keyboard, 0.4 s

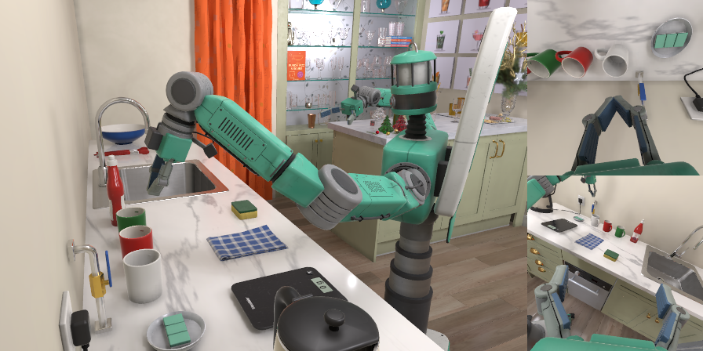R 271 233 1490, -74 34 -58, -64 -8 76, 116. L -225 264 752, -40 92 1, 46 21 -86, 0. Base. Camera 1432, 0 30 95, 100 0 0

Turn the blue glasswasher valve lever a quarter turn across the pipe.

L> a26 f24 s30 k10 e4 l2
